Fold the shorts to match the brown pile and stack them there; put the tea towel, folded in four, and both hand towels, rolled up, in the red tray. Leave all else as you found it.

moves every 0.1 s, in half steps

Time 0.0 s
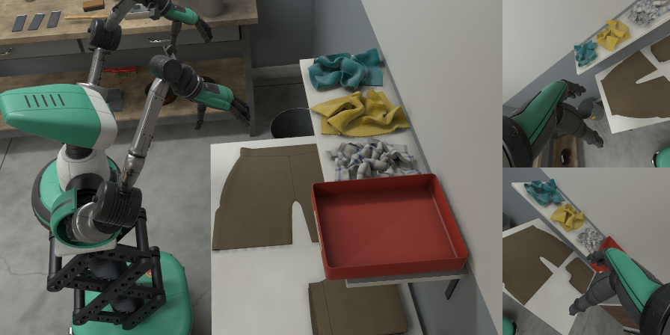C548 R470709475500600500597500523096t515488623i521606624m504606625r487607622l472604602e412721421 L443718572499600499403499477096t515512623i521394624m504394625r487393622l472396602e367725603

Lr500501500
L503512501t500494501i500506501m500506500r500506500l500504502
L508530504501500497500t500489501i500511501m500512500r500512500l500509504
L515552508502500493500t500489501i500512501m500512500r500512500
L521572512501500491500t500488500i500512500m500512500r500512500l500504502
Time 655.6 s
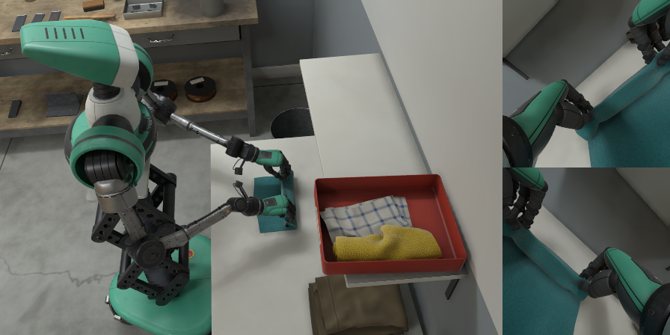C548 R514853508544589508587455522003t515532626i521551626m503551627r487547622l472549609e404809447 L511853550544590496411544515002t515465625i520448626m504447626r487453622l473451609e398809601

R477510499498500488500 L477510499502500487500
R477510499500498487500 L477510499502500489500
R478510499501498489500 L478510499501500489500
R478512499499500490500 L479512501501500489500
R478512499501500489500 L479514501501500489500
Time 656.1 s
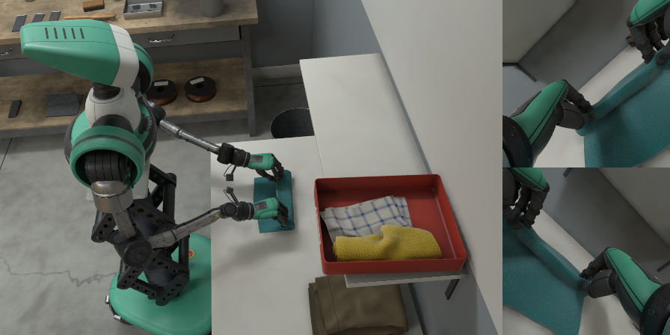C548 R508855508553584508582447523003t515532626i521551626m503551627r487547622l472549609e393811452 L506856550553584496417553515002t515465625i520448626m504447626r487453622l473451609e387812596

R478514499501500489500 L479514501501500489500
R482512498499500492500e468504525 L481512500501500491500e470504472
R487508498500500494500e479500513 L485510501e480502486
R494504500e490500508 L494506502501500497500e491500492
Re495500504 Le497500497
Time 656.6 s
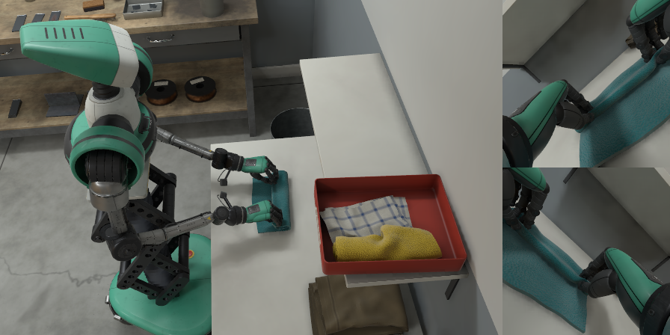C548 R504858507559581508578441522003t515532626i521551626m503551627r487548622l472549609e386812457 L502858550559581497421559516002t515465625i520448626m504447626r487453622l473451609e380813590

L500500500
hold
hold
L498500501
R497500499e502500493 L494500500e496498508
R496502499499498498500e501498491 L487500500499500498500e493498511
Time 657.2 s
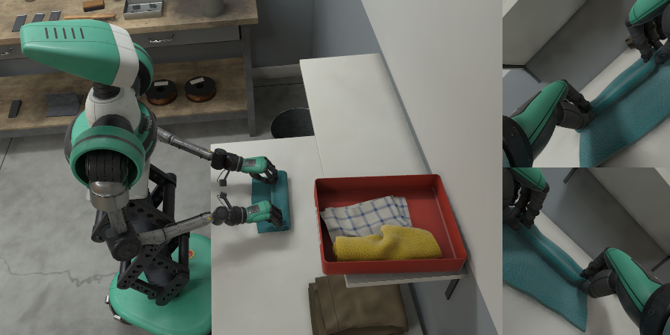C548 R504858507559581508578441522003t515532626i521551626m503551627r487548622l472549609e386812457 L501858550559581497421559516002t515465625i520448626m504447626r487453622l473451609e380812590

R496502499e500498494 L485502501e491498510
R496502499e496500499 L484502501499500498500e486498503
R496500499e492500503 L484502501
R496500499501500497500e496500499 L487502500
Re500500494 L492500501
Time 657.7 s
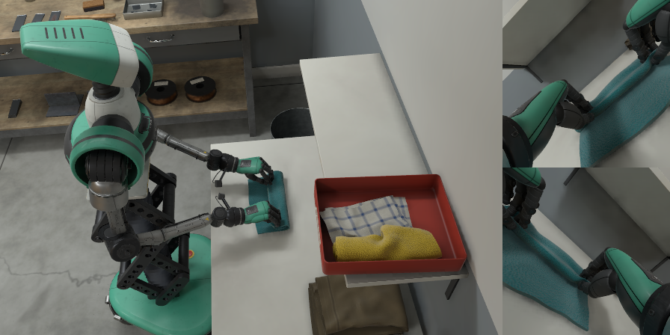C548 R503858507560580509577440523003t515532626i521551626m503551627r487548622l472549609e385812456 L497859550560580496421560516002t515465625i520448626m504447626r487453622l473451609e376812591

hold
R500500500 L498502501
hold
hold
R498498501498502507500 L497498499500500506500
R496498499499502515500t501513496i500501500m501500498r500506500l499506501 L495498497501500515500t501489496i500504498m500499498r499494501l498494501
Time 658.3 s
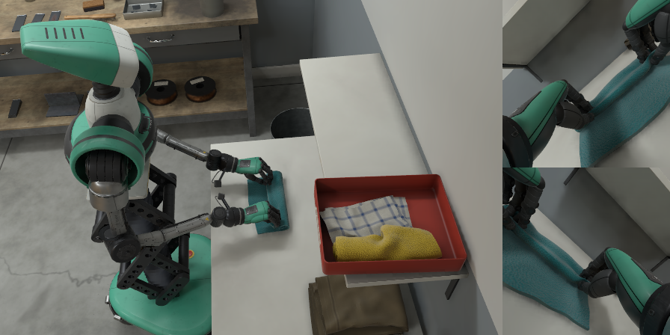C548 R503858507559581508578441522003t515532626i521551626m503551627r487548622l472549609e386812454 L497859550559581496420559515002t515465625i520448626m504447626r487453622l473451609e376812592

R496496499499502522500t500499498i501511501m500514500r499515501l498515501 L494496496498500520500t500504498i501489501m500489499r499485501l497482501
R496494499499502523500t500489499i500520500m500518500r500523500l499522500 L497494497497498522500t500513499i500481500m501485499r500474502l499476500
R496492499502500525500t500486499i500519499m500521500r500517500l501517500 L497490497498500524500t500515499i500479500m501482500r500482500l501482499
R497488499503500527500t500488500i500516499m501512499r501508499l501510499 L497488499498500526500i500484498r501491499
R502484499503500527500t500495500i500507499r501506499l501507499 L500484500496500527500t500505500i500492498r501496498l501495499
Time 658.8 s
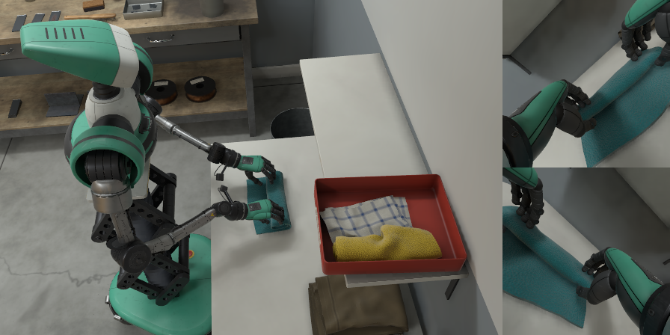C548 R501857507540591508589459521036t515521624i521572626m504573626r487569622l472571610e396808443 L495858549541591496410541514035t515479624i521429626m504428625r487430623l472427610e385809604

R504482501501500529500t500499500i500502500m500500499 L504480499495500529500i500498499
R508480499500500532500i500499500 L510478499496502531500
R515476499501500534500e564478485 L515476499496502533500
R520476502499498534500 L521474499499502534500
R528476501498498532500 L527476497499502534500
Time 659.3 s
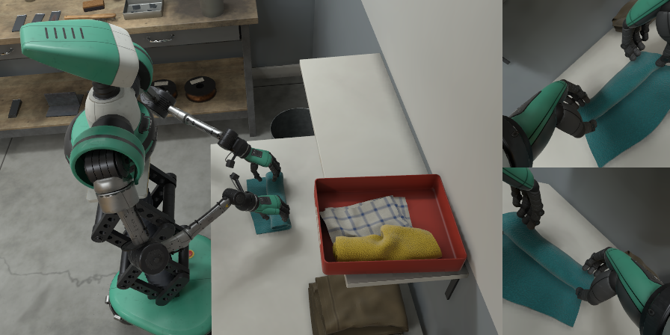C548 R502852507513599508597486522038t515520624i521573626m504573625r488574621l472576609e411803438 L497852549513599493402514514038t515480624i521427625m504426625r488427622l472424609e399805609

R537478504498498532500 L537478498499502534500
R547482503498498532500 L546482499500504532500
R550492504498498532500 L548492499500504532500
R546502504498498530500 L542502499501502529500
R530504502497498522500 L529504499501502523500
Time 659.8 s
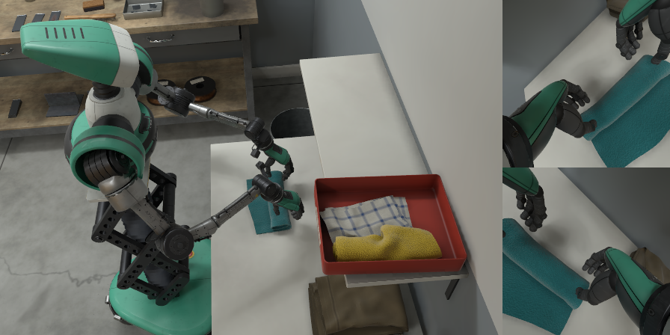C548 R513849509483598506596516525038t515520624i521573626m504573625r488574621l472576609e430798447 L507850549483598493402485516038t515480624i521427625m504426625r488427622l472424609e419800602

R515504501496500514500 L515504499501502515500
L504502501
L500500500501500502500
R499500498500500500500
hold
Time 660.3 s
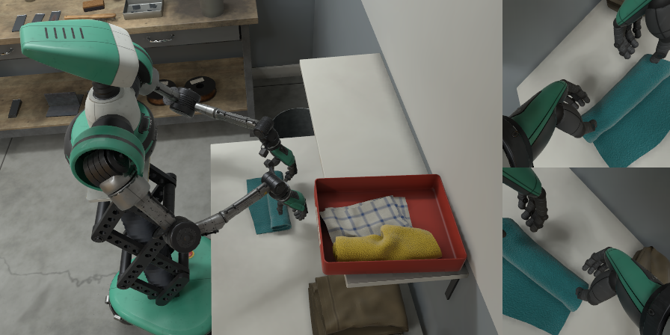C548 R514850509476597504594522525038t515520624i521573626m504573625r488574621l472576609e434797450 L508850549476597494404477517038t515480624i521427625m504426625r488427622l472424609e424798599

hold
hold
hold
R498504501 L502502499
R498510501499500503500 L504508499501500502500
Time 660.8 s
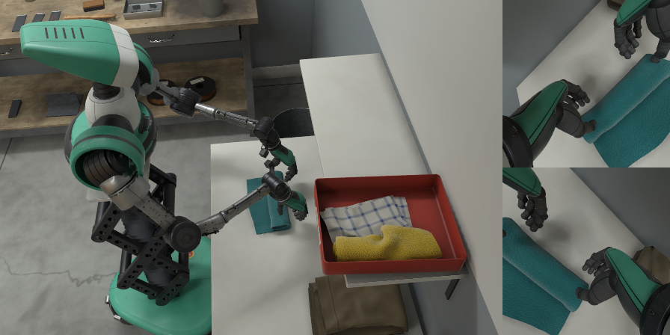C548 R514851509476597504594523525038t515520624i521573626m504573625r488574621l472576609e434797450 L509851549476597494404477517038t515480624i521427625m504426625r488427622l472424609e424798599

R498516501498498507500 L506514500502500506500
R498518501498498507500 L506516500501502508500
R498520501498500507500 L506518498501502508500
R498520501498500507500 L504518499502500506500
R498518501 L502520499501500504500
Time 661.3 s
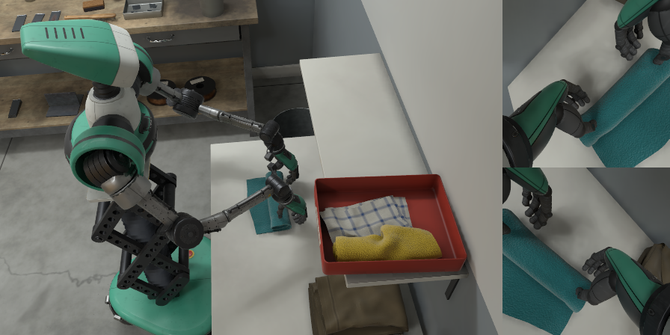C548 R514856509469595502592529525038t515520624i521573626m504573625r488574621l472576609e436796453 L510856549470595495406471517038t515480624i521427625m504426625r488427622l472424609e427797595

R497520499499500504500 L502520499501500504500
R497522499499500504500 L500520500501500504500
R498520501499500504500 L500520500499500504500
R498516501 L500516500
R500510500 L500512500501500502500
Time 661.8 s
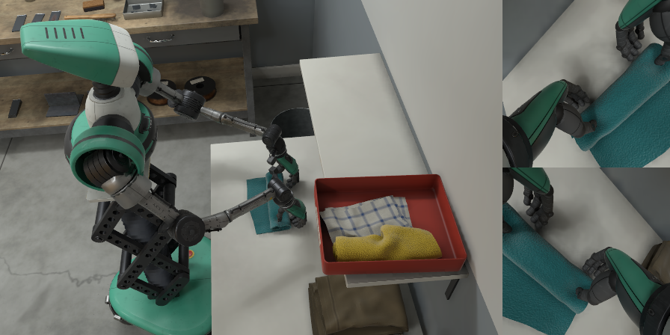C548 R513861509466594502591532525038t515520624i521573626m504573625r488574621l472576609e436796456 L510861549466594495407468517038t515480624i521427625m504426625r488427622l472424609e428796593

R500506500498500501500
hold
hold
R497500499501500502500t500503500i500496500m500497500r500498500l500497500 L498500501t500497500i500502500m500502500r500503500l500504500
R495500497t500505500i500494500m500495500r500496500l500495500 L494500502501502502500t500495500i500504500m500504500r500505500l500506500
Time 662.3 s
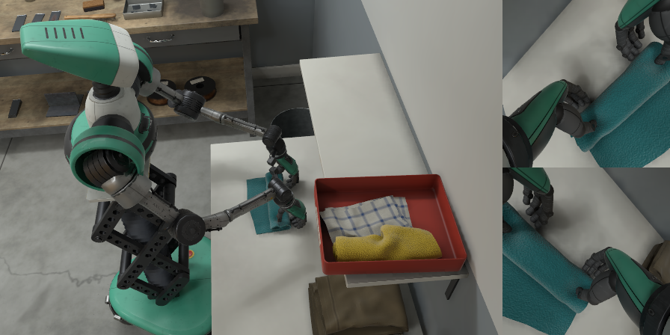C548 R513861509465594501591533525037t515521624i521572626m504573625r488574621l472575609e437796456 L510861549466594496407467517038t515480624i521427625m504427625r488427622l472425609e429796592

R493500498499498504500i500494500m500495500r500496500l500495500 L494500502502502506500i500504500m500504500r500505500
R493500498497498505500t500504500i500494500m500495500r500496500l501495500 L494500502500500506500t499496500i500504500m500504500r500505500l500505500
R495500497499500503500t500504500i500494500m500495500r500496500l501495500 L494500500t499496500i500504500m500504500r500505500l500505500
R493500498i500494500m500495500r500496500l500495500 L494498502499500498500i500504500m500504500r500505500l501505500
R493498498502500493500t500504500i500493500m500495500r500496500l500495500 L492496503499500492500t500496500i500504500m500504500r500505500l501505500
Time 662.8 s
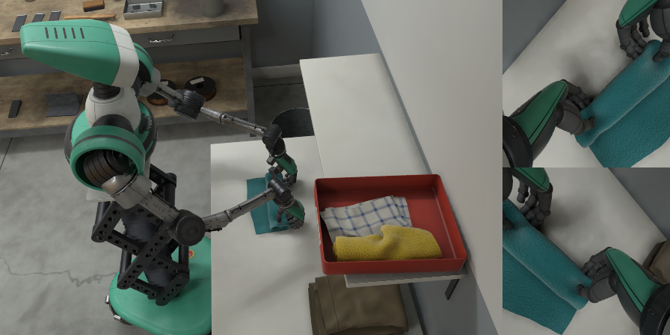C548 R511861508463593500590535525023t515526624i521563626m504564626r488566621l472566609e436796456 L508861550464593496408465517025t515474624i521434625m504434625r488436622l472434609e428796593

R490496497504502486500t500504500i500493500m500495500r500496500l500495500 L492496503498498488500t500496500i500504500m500504500r500505500l500505500
R489496498505502484500t500505500i500492499m500494500r500496500l500495500 L491494503499498484500t500496500i500505500m500504500r500505500l500505500e472512530
R490494497506502479500t499506500i500491499m500494500r500496500l500495500 L491494503497498478500t500496500i500505500m499504500r500505500l500505500
R492496496504502475500t499507500i500491499m500494500r500496500l500495500 L492496503496498476500t499495500i500505500m499504500r500505500l500505500
R491496499506502473500t500508499i500491499m500494499r500496500l500495500 L492496503495496474500t499495500i500506500m500505500r500505500l500505500
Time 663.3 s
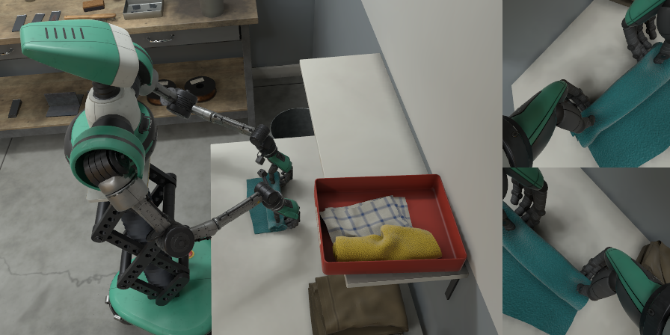C548 R510859508482598505596517524014t515528626i522557627m504557626r488560621l472559609e428800449 L507860550482598493403483516016t516470625i521439626m504439625r488443622l472442609e420800600

R493496498506502475500t500503499i499490498m500493499r500496500l500495500 L494496502495498474500t499494500i500506500m500505500r500506500l500505500
R495496497505502477500i499493498m500493499r500496500l500495500 L495496504496498476500t500493499i500507499m500505500r500506500l500505500
R497498497504502482500i499495498m500493499r500495500l500495500 L497498503498498482500t500491499i500508499m500506500r500506499l500505500
R497500499502500489500m500493499r500495500l500494500 L499500503499498490500t500496499i500508499m500506500r500506499l500505500
R499502498503500495500t500509498i499494498m501498498r500493500 Li500508499m500507499
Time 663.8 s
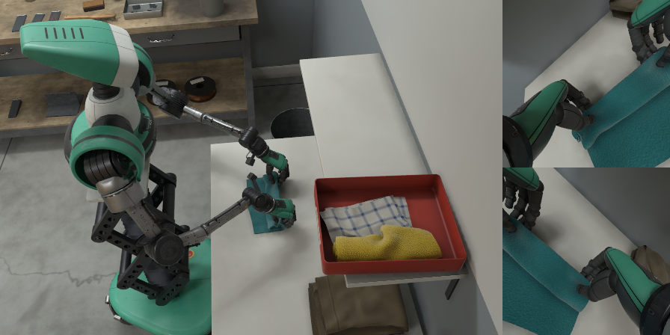C548 R509858508497600509597500524011t515526625i521553626m503551627r488553622l472551610e421802444 L506859550498600491401499515010t516470626i521444627m504445627r487450622l472450609e412803604

Rt500515497i499491497m501497498r500493500 L501500502499500498500i500504499m500508499
Rt501520495i499488496m501496497 Lm500508499
Rt501520495 Lt500487497i499507498m501503498
Rt501520494 Lt500480495i499509497m501504497
Ri498488495m500494497 Lt501475493i499511496m501505496
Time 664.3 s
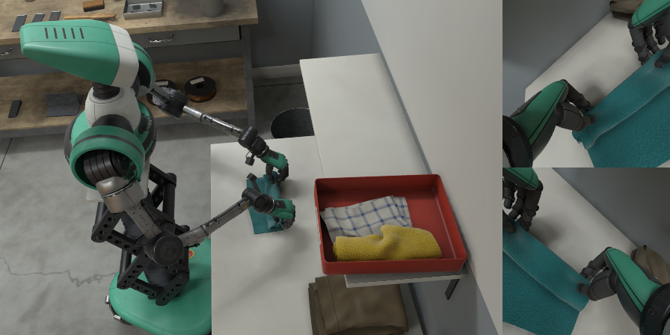C548 R509859508498599510597500523008t515529625i522552626m504552626r488548622l472549609e420802444 L506859550499600490401500515006t516469626i521448626m504448626r487452622l472451609e411803604

hold
hold
R504498499499500496500 L503498501501500496500
R506492498499500492500 L507494502499500492500
R506486498501502485500 L507488502500498487500
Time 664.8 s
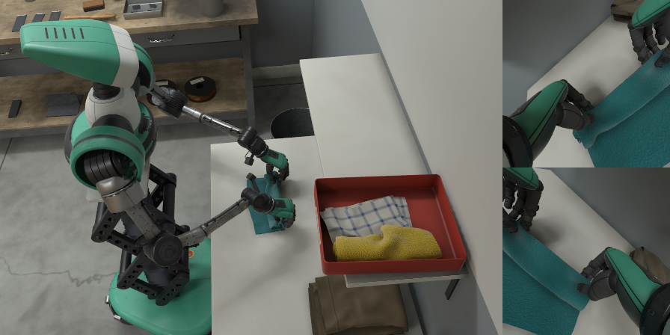C548 R510858508502599510597496523008t515529625i520553626m503552626r488548622l472549609e420803444 L507858550503599490401504515004t516467626i522448626m504448626r487452622l472451609e411803604

R506480498502502482500 L505482503501498483500
R502478499502502480500e483502487 L501480504502498480500
R496480499499502479500 L497480503502498480500
R487484498498500482500 L488484502502498480500
R478486499499500484500 L479486501502498482500
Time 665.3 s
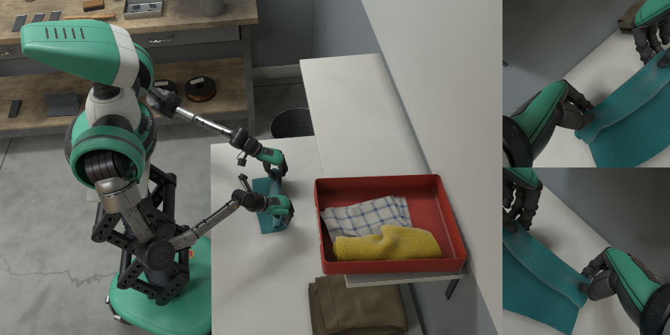C548 R509853508519598510595480522007t515530625i520553626m503552626r487548622l472549609e414804441 L506853550520598492403521513004t516467626i522448626m504448626r487453621l472451609e404805606

R476490498499500484500 L475492500503500484500
R476494498499502484500 L473496501503500484500
R474498498499502485500 L473498501504500486500
R475500500499500485500 L473500501502500487500
R475500500497500486500 L473500501502500487500
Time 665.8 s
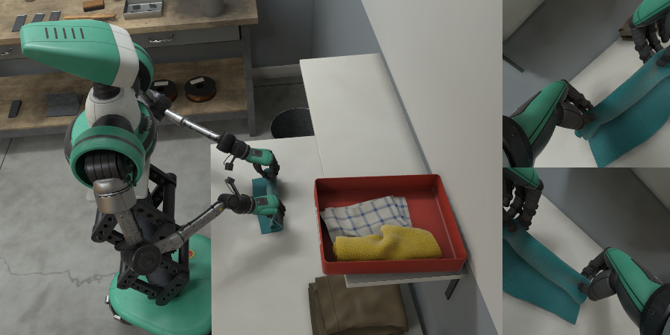C548 R503852507532594509592466521007t515530625i520553626m503552626r487548622l472549609e403806439 L500852550533594493407534514003t517466625i522448626m504448626r487453621l472451609e394808606

R475500500497500486500 L473500501504498486500
R474502498497500486500 L475502500504498486500
R476502498499500485500 L474504498502500487500
R476504498500500487500 L474506498502500487500
R477506499498500488500 L475508500502500489500e464502493
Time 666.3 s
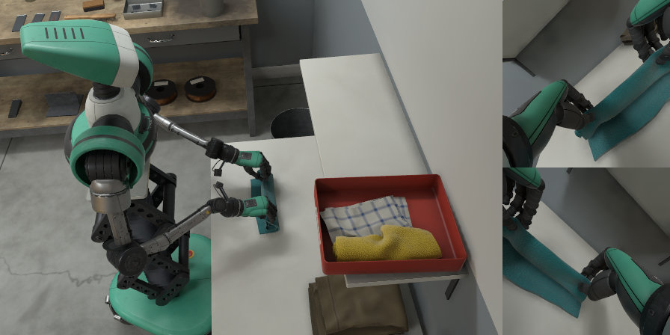C548 R497852507543590508587456522007t515531624i520553626m503552626r487548622l472549609e393808441 L493852549544590496412544514003t517466625i522447626m504448626r487453621l472451609e382809604

R477508499498500488500 L475508500502500489500
R477510499500498487500 L475510500502500489500
R478512499500498487500 L477512499501500489500
R480514498501500489500 L479514501501500489500
R480514498501500489500 L479516501501502489500
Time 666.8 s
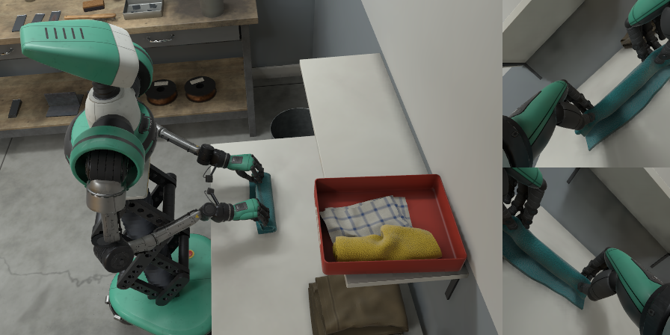C548 R492854507552585508582447523007t515531624i520553626m503552626r487548622l472549609e382809445 L488855549552585497416552515003t517466625i522447626m504448626r487453621l472451609e372810599

R482516498499500492500 L479516501501502491500
R485516499500500494500e474500522 L484516501502500493500
R489512499500500494500 L487514500500500494500
L494508500
hold
